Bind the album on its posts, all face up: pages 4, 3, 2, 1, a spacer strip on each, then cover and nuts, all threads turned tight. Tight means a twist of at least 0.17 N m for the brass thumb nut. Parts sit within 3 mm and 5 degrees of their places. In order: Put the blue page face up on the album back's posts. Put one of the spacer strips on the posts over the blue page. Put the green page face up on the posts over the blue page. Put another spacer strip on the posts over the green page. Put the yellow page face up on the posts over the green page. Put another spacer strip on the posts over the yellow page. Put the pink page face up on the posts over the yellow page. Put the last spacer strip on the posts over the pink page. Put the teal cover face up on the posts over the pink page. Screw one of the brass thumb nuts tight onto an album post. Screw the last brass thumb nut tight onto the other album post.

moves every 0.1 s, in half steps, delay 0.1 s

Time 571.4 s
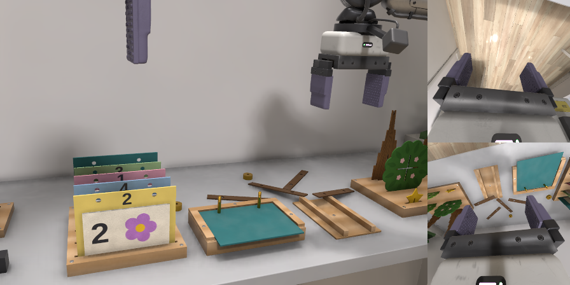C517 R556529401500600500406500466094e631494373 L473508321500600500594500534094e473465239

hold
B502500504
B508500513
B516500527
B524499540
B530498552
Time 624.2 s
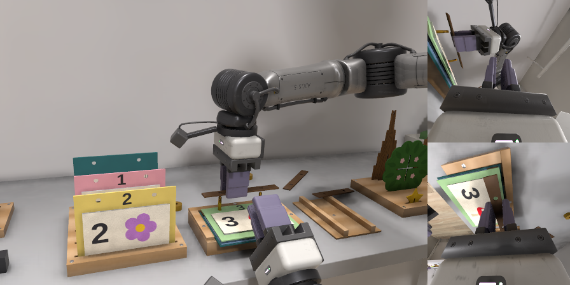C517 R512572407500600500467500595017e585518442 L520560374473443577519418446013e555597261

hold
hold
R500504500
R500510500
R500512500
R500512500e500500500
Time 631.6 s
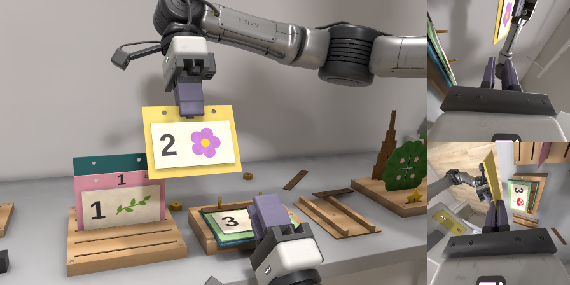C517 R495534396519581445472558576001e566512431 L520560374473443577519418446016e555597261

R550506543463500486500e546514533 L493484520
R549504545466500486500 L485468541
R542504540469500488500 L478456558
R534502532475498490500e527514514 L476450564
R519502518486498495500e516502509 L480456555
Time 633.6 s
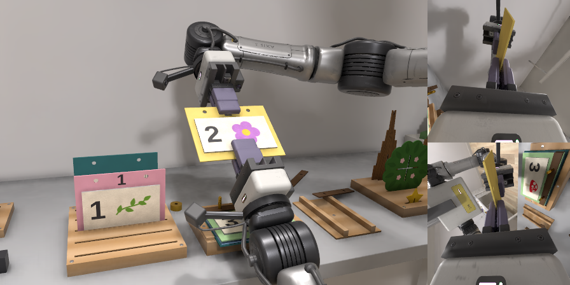C517 R508535407528557423480582554001e576517438 L513544394472443577520418446004e549594284

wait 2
R500500500500500500540
R499500502500500500540
R499500502500500500540
R500498500502500501540
R500498500502500501540
R499498504500500500537
R493486520
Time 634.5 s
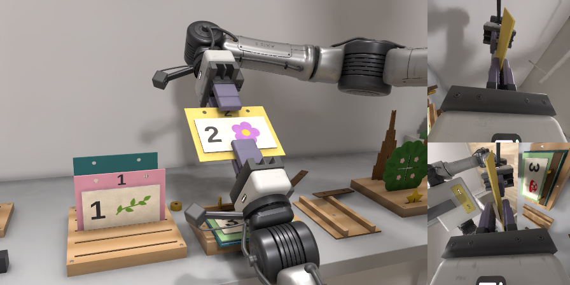C517 R508535407528558423480582554026e576517438 L513544394472443577520418447004e549594284

R487476535503502502500e491464499 L500500500
R489490532512504511500e509462509
R498512520519506521500 L500502500
R507530505524508525500 L505508496491500496500
R508534496526508526500 L510516493480500490500
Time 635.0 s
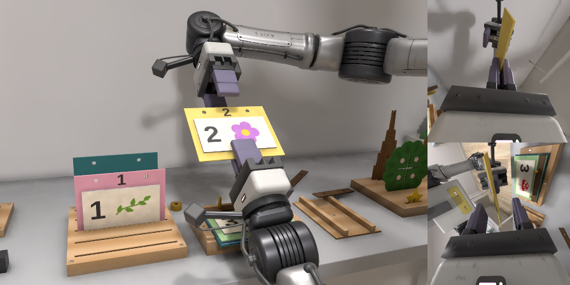C517 R506534413519567428474574562050e580511441 L513545394472444578520417447004e550594283

R506538495526508526500 L514522490474500489500
R505536496525510527500 L517526490469500488500
R507536497526510526500e548516519 L517526490468500489500
R507534497526508526500 L518524488467500488500
R505534496526508526500 L517524487468500487500e533500492
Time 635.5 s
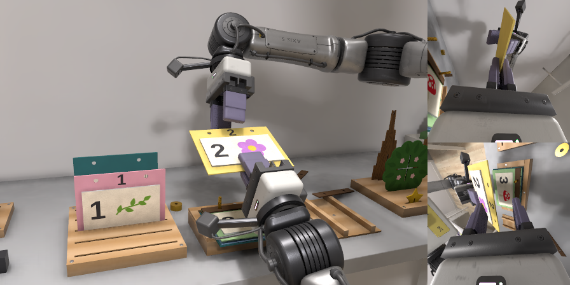C517 R508544412496584446465549580050e592514446 L517551392468469589511405471004e561595280

R507534497525508527500 L515526489468500487500e531500495
R507532497525508527500 L515526489468500489500e532498501
R507532497526508526500 L517528487468500489500
R507532497526510526500 L517532487469500488500
R507532497524510525500 L515538489472500487500e513500495
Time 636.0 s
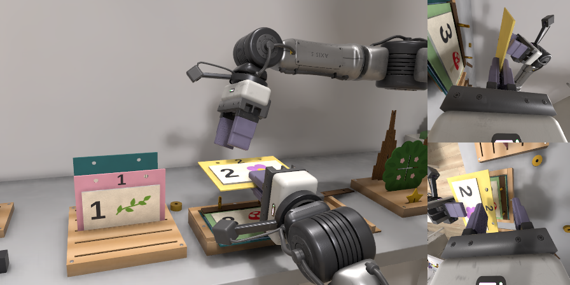C517 R510553411471590469463519591050e602516449 L521558388466500594500400500004e570595279

R504526498521506522500 L510542493480500493500e492504484
R501518498516504519500 L503540495490500497500e488506479
R501510498509504511500 L500526500e495504487
L502510501e499500494
Le501500498
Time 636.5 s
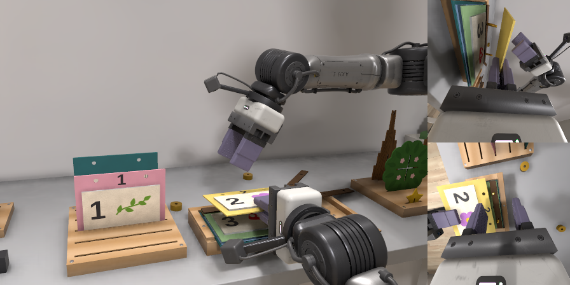C517 R511558411455588484466500594050e607518450 L523567387466514593495401513004e568596276

hold
hold
hold
R500500500
hold
hold
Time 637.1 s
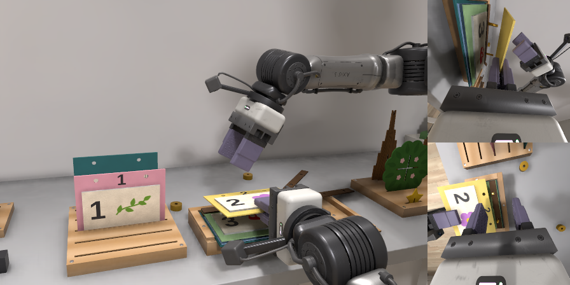C517 R511558411455588484466500594050e607518450 L523567387466513593495401513004e568596276

L499500502
L498500506500502500500
L496500509
L495502511
L497502510500502500500
L497502510
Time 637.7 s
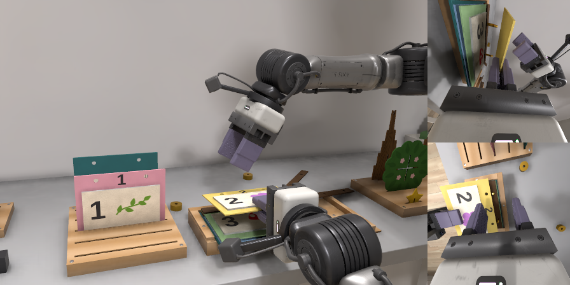C517 R511558411455588484466500594050e607518450 L522567389467514593495401513004e566596278

L496502509
L496500509
L499504509500502500500
L499508504
L499510502
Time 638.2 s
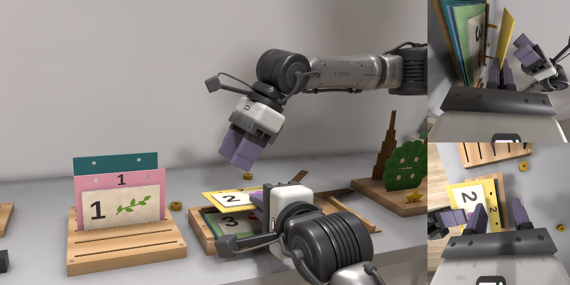C517 R511558411455588484466500594050e607518450 L522568391469514594496401513004e565595279

L500510500
L500510500
L500510500
L500512500
L500512500
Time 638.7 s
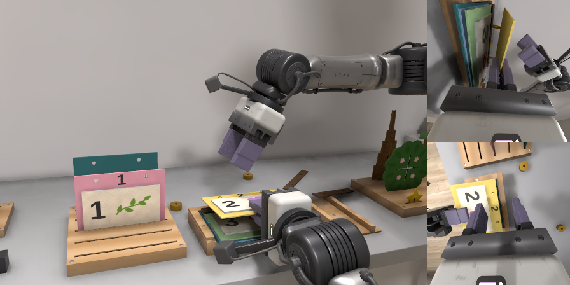C517 R511558411455588484466500594050e607518450 L521571391469514594496401513004e565596278

L500510500498500499500
L500510500492500497500
L500508500491500496500
hold
hold
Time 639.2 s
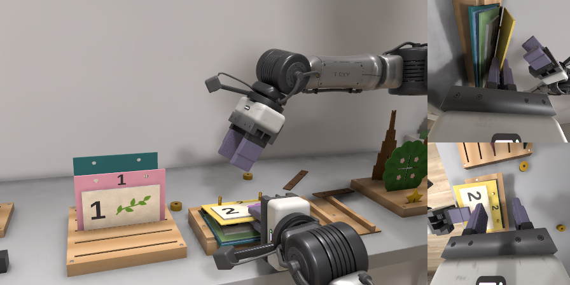C517 R511558411455588484466500594050e607518450 L521573391469518593494402517004e565596278

L500500500500500500510
L500500500500500500509
hold
hold
R503502502501498498500 L501500498
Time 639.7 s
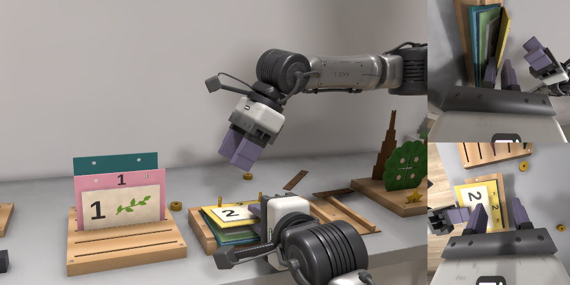C517 R511558411455588484466500594050e607518450 L521573391469518593494402517014e565596278

R518508523503490495500 L505498486
R536516546505482489500 L510496473
R554526568508472481500 L515496462
R568530583514464478500 L517494456502500501500
R574532592514462478500 L515486454508500503500
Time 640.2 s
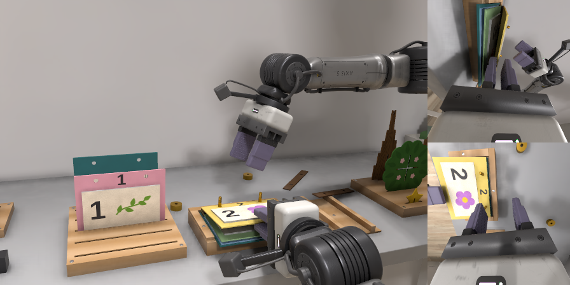C517 R521563424470594483449499586050e615517451 L524572384469518593494402517013e568596272

R576532594515462479500 L511478461515500506500
R575534595518460478500 L501478474523500509500
R572532596520460480500 L492480487529498511500
R569530596520462482500e530488502 L488484496533498512500
R568528591520464485500 L490484497533498512500
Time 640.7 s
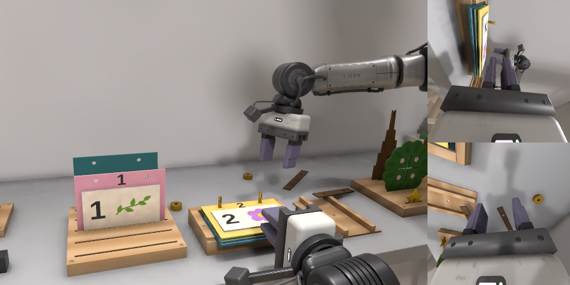C517 R541572449493599491422500562050e626515452 L524567377468495594502400495013e568597262

R554522573518470488500 L492484494533500512500
R538518550513480489500 L490484493533500512500
R519508526506490495500 L489484492533500512500
R506502509 L489484492533498512500
L491484491533498512500
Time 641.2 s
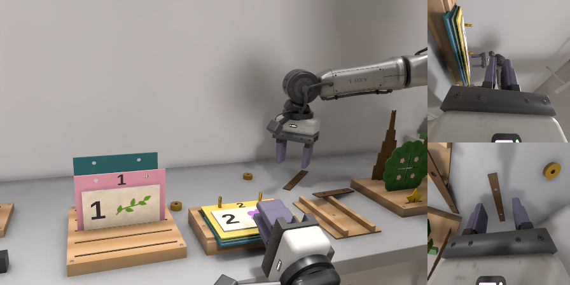C517 R550575461500600500413500549050e630514452 L521563376469463588512407465013e561597259

L491484491532498513500
L492488494527500510500
L493490495521500508500
L497494498512500504500
R500500500
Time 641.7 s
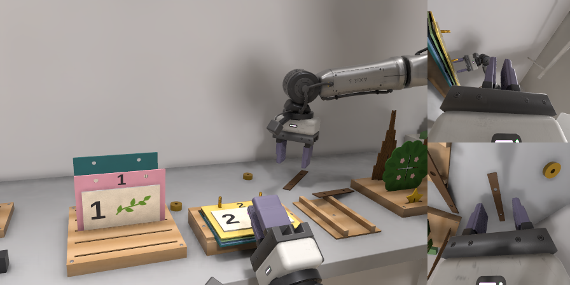C517 R550575461500600500413500549050e630514452 L520560374472443577519418446013e557597261

hold
hold
L500500500
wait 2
R507520505500500500486
R513540512502502501500
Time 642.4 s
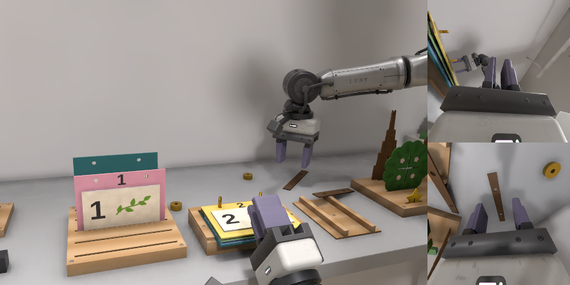C517 R550577461500600500413500549050e630514452 L520560374472443577519418446013e557597261

R515546510
R508540506
R500534503
R499530502
R500518500
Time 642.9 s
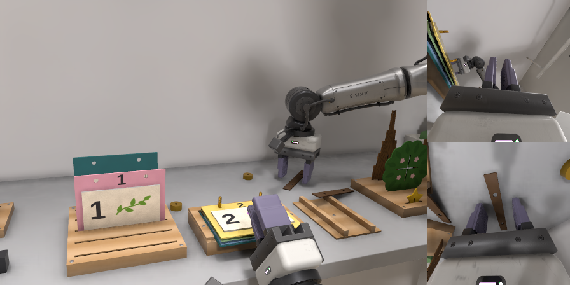C517 R552587463500600501413500550046e630518452 L520560374472443577519418446013e557597261

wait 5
R500500500500500500475
hold
hold
hold
hold
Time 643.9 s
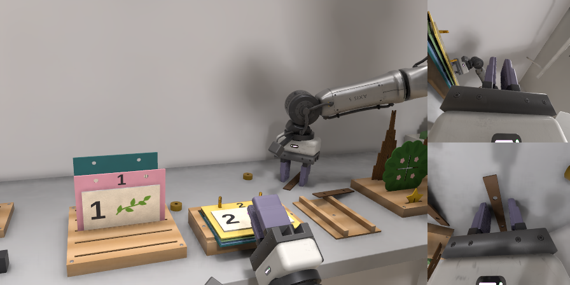C517 R552588463500600501413500550032e630518452 L520560374472443577519418446013e557597261

hold
hold
hold
R500492500500500500493
R500476497
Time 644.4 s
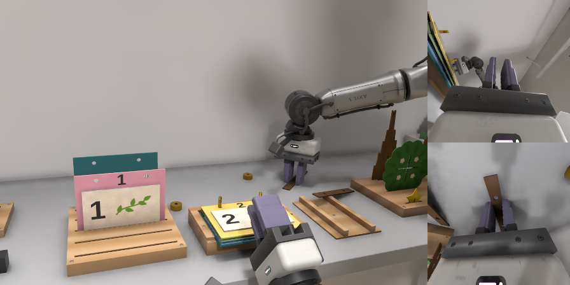C517 R552587463500600501413500550017e630518452 L520560374472443577519418446013e557597261

R492458487498504499500
R482444470498510499500
R470434449500516500500
R464432437500520500500e475476504
R458442425500524500500
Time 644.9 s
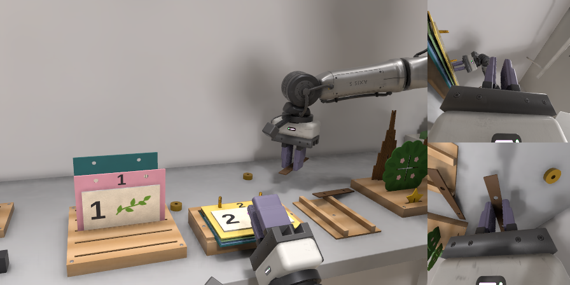C517 R547572453500600500419500559017e628514452 L520560374472443577519418446013e557597261

R452460416500526500500
R448478408500528500500
R447492406498528499500
R447498406497530500500
R447500406499530502500
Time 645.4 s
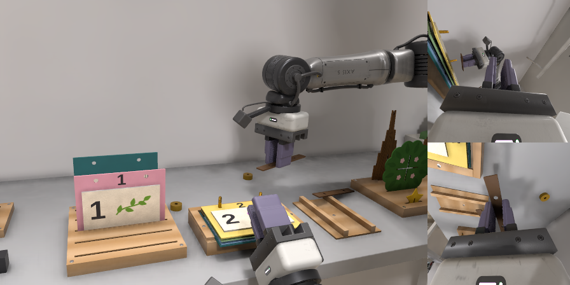C517 R533567430500600500437500577017e612514451 L520560374472443577519418446013e557597261

R445502404500530500500e420506482
R445504404500530500500
R448508408500528500500
R450514412500528500500
R457516423500524500500
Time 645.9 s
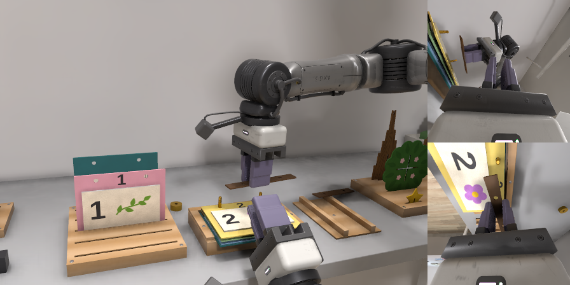C517 R519568405500600500459500591017e590517445 L520560374472443577519418446013e557597261

R468514442499518502500
R480510466499512502500
R492504487
hold
hold
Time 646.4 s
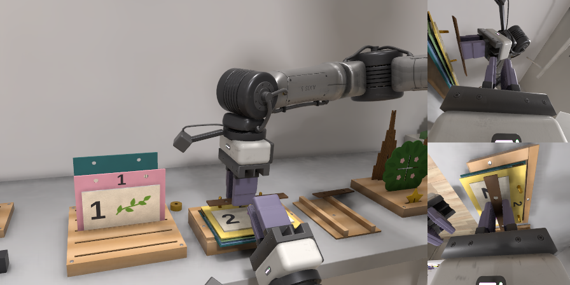C517 R514570396500600500468500595017e583520441 L520560374472443577519418446013e557597261

hold
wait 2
R497500515
R493500530
R491500540
R490500542
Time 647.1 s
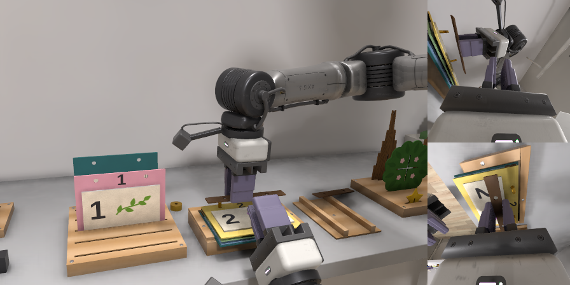C517 R513571402500600500468500595017e584519442 L520560374472443577519418446013e557597261

R492502531503500500500
R495506521
hold
hold
hold
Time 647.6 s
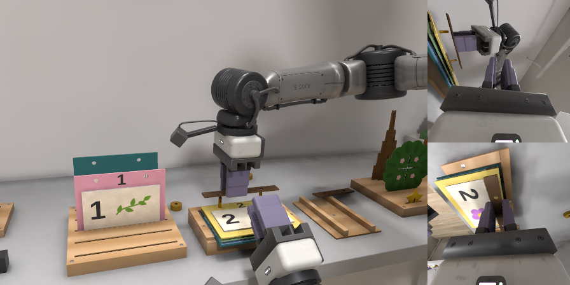C517 R512571407500600501468499595017e585519442 L520560374472443577519418446013e557597261

hold
R498504499
R498508499
R500510500
R500510500
R500512500498502499500
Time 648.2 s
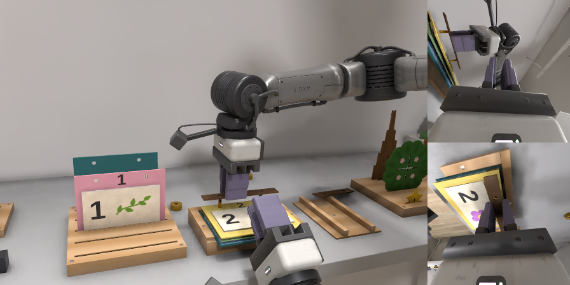C517 R512573406500600501468499595017e585520442 L520560374472443577519418446013e557597261

R500512500
R500510500
R500510500
R500510500
R500510500
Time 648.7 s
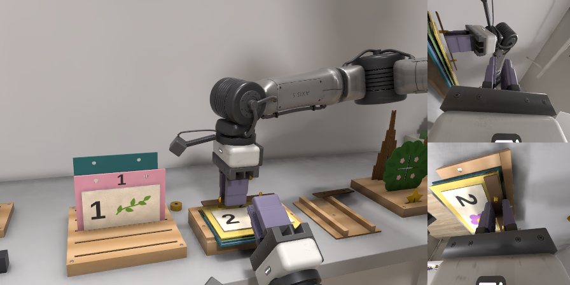C517 R512576406501600500469500595017e584521441 L520560374472443577519418446013e557597261

R500510500
R500500500
hold
hold
hold
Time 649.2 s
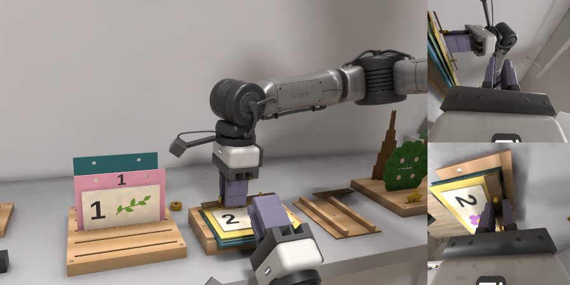C517 R512576406501600500469500595017e585522441 L520560374472443577519418446013e557597261

R500498500
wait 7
R501500498499498502500
R502500501
R502500501500500500500
hold
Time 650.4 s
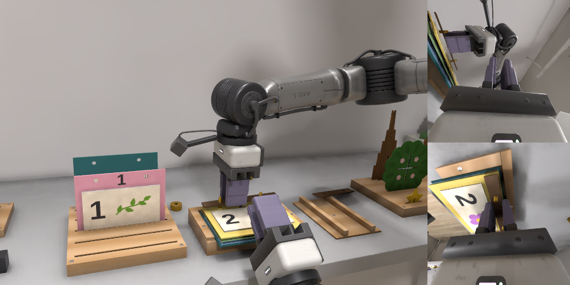C517 R512576407500600500468500595017e585522442 L520560374472443577519418446013e557597261

R498500499
hold
R500504500
R500506500
R500506500
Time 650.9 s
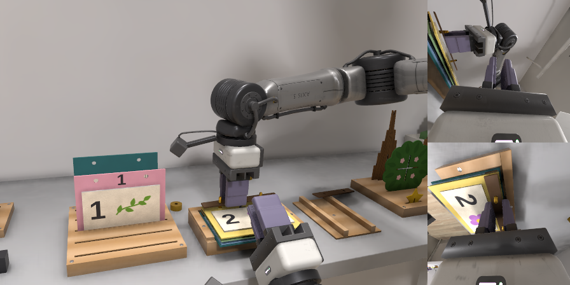C517 R512576406500600500468500595017e585522442 L520560374472443577519418446013e557597261

hold
hold
R500500500500500500510
R500500500500500500507
hold
hold
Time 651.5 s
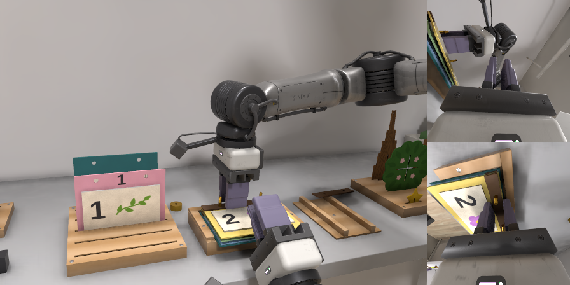C517 R512577406500600500468500595025e585522441 L520560374472443577519418446013e557597261

hold
R500486500
R500462500
R491440499
R476430495
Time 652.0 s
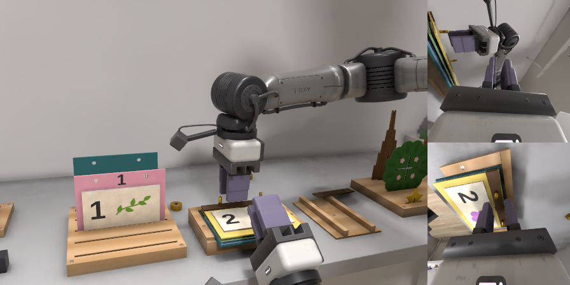C517 R511570406500600500468500595024e584519442 L520560374472443577519418446013e557597261

R454430489500498500500
R433436484
R421446480500498500500
R412456479
R410472475500498500500
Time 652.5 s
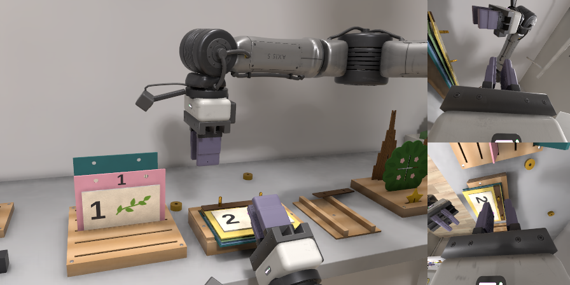C517 R493554402500600500467500594024e569511433 L520560374472443577519418446013e557597261

R407484472
R406496470
R406502470
R420504475
R441504480
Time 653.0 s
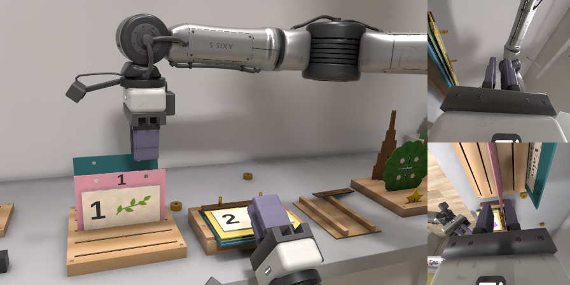C517 R470552395501600499466501594024e549508413 L520560374472443577519418446013e557597261

R465504490
R485504497
hold
hold
R500504500
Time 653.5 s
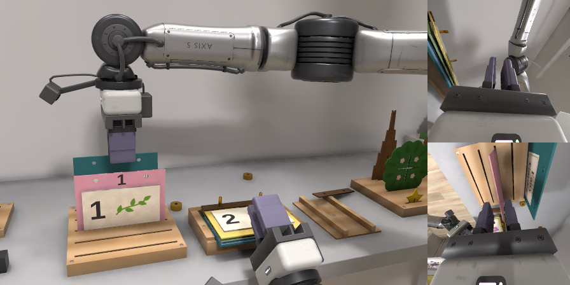C517 R465552394500600500466500594024e545508407 L520560374472443577519418446013e557597261

R499516502
R500528503
R500534503
R499532502502498501500
R498530499
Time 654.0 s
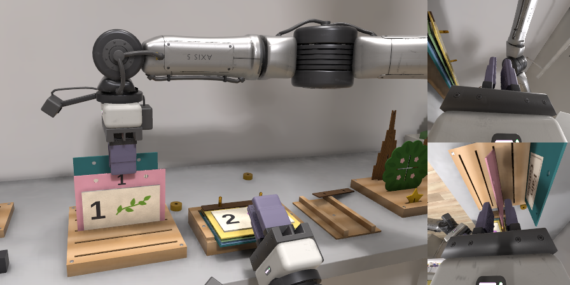C517 R465559394500600500466500594024e545511407 L520560374472443577519418446013e557597261

R501528498
R500518500
hold
hold
hold
R500500500500500500476 L500500500500500500503
